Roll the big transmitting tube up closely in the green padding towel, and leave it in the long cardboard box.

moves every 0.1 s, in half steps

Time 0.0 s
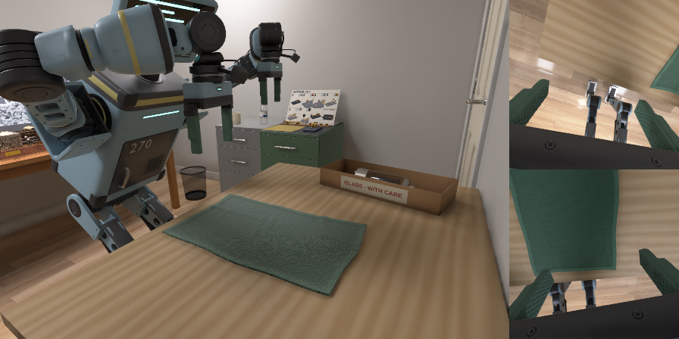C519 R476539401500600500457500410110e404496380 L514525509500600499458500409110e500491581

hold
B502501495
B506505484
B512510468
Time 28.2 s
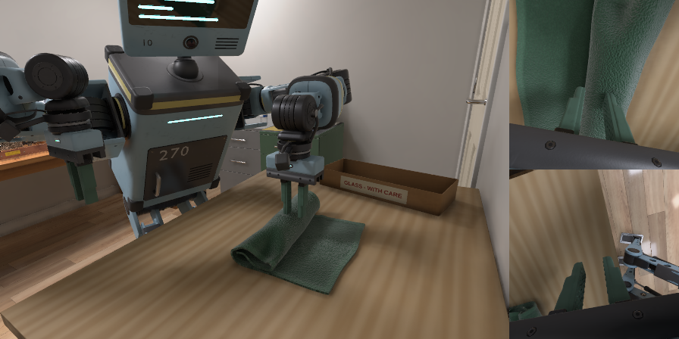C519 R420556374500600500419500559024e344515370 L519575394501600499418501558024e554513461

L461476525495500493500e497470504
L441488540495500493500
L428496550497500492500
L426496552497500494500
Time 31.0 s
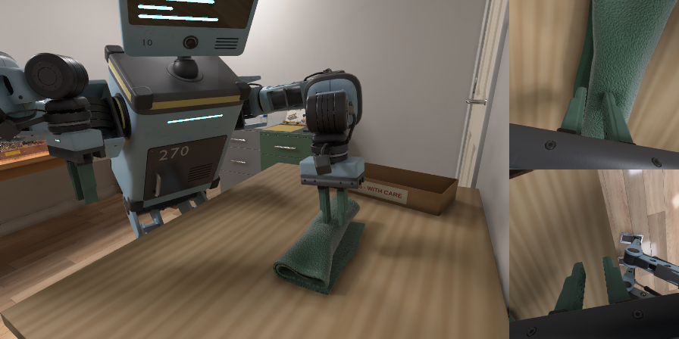C519 R420556374500600500419500559024e344515370 L538574381509599494419511557021e551514458

L468474518495500495500e506470515
L446486537495500495500
L428498552495500493503
L423498555495500493500
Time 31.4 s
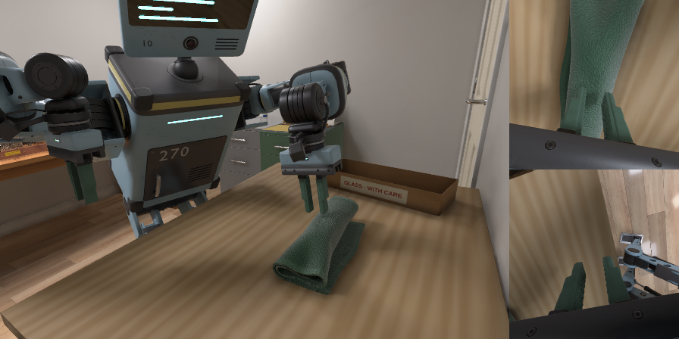C519 R420555374500600500419500559024e344515370 L528570387514598490419517557021e553508461

L437500545497500494500
L460500530497500496500
L480500515
hold
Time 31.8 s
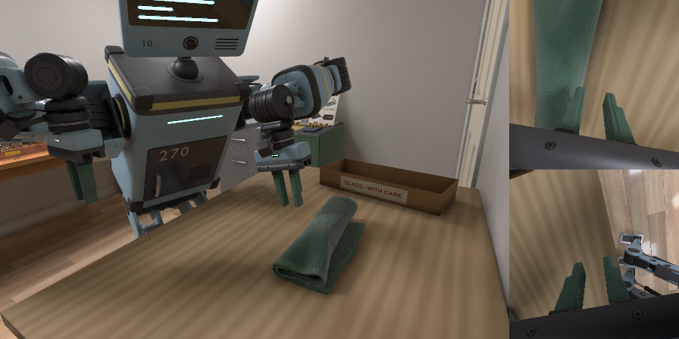C519 R420555374500600500419500559024e344515370 L518570394517598487420521556024e553506462

hold
hold
L498514500e497502496
L496532503e497506494
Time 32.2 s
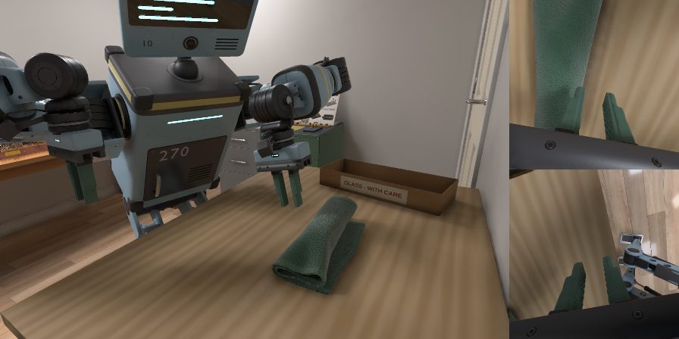C519 R420555374500600500419500559024e344515370 L518571394517598488420521556024e553507462

L496550503
L502556500
L515540490
L531510478
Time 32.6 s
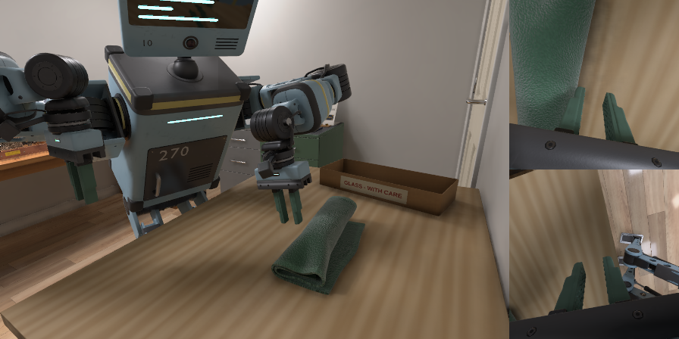C519 R420556374500600500419500559024e344515370 L518580394517598488420521556024e553511461

L552486463
L566476453
L574480448e493498493
L575488446
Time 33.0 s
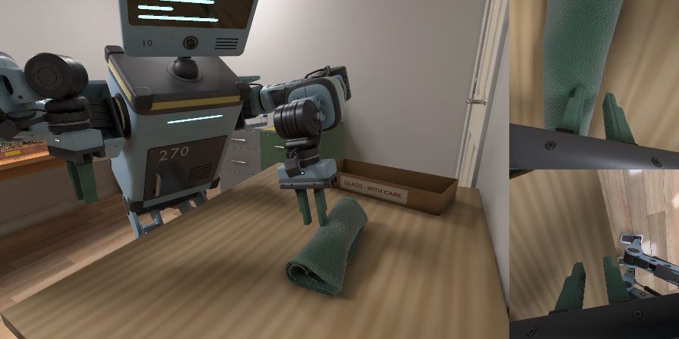C519 R420555374500600500419500559024e344515370 L531577385517598488420521556024e553512460

L575492446
L575494446
L575498446500500500497
L572498448498500498490
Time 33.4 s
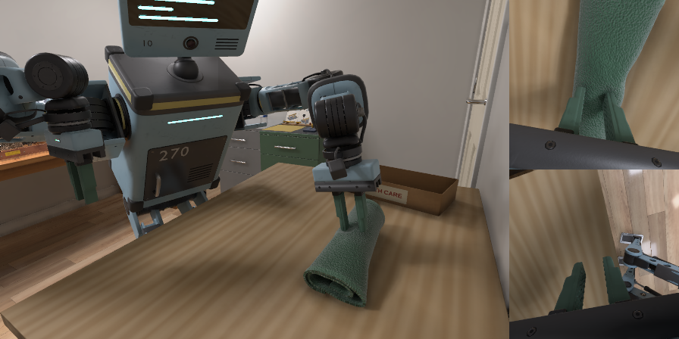C519 R420555374500600500419500559024e344515370 L548575373517598488420520556023e549515455

L559502456
L544504466500500498510
L522488483
L502470498500500500540e494478497
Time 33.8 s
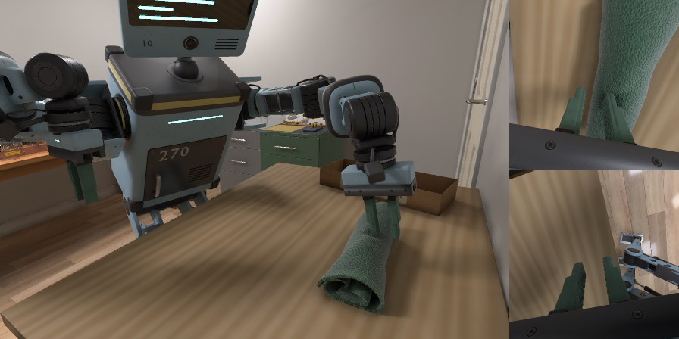C519 R420556374500600500419500559024e344515370 L557574367517598489420520556024e543518449

L478468515498500500540
L459478528498500500540
L456490530500500500540
L463494525500500500537
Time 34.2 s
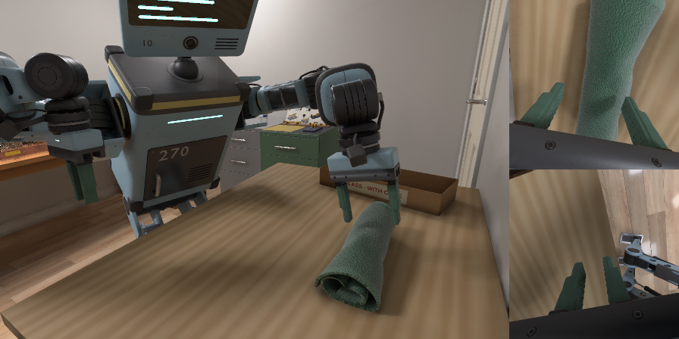C519 R420555374500600500419500559024e344515370 L551569371517598488420521556081e547513454

L480498515
hold
L500500500
hold
L498502500
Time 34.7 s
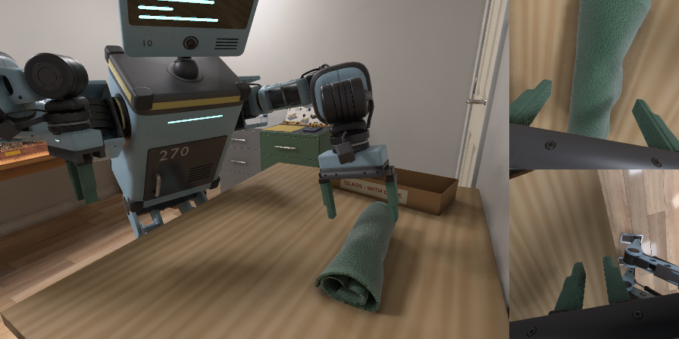C519 R420556374500600500419500559024e344515370 L548568373517598488420521556104e549512456

L498510500
L500524500
L504546497
L506564497
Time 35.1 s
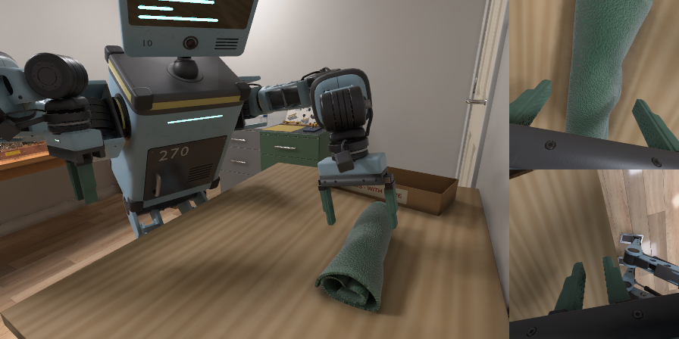C519 R419555374500600500419500559024e344515370 L548573373517598488420521556104e549515455

L507566495e497528492
L507558495
L505542495
L505528495
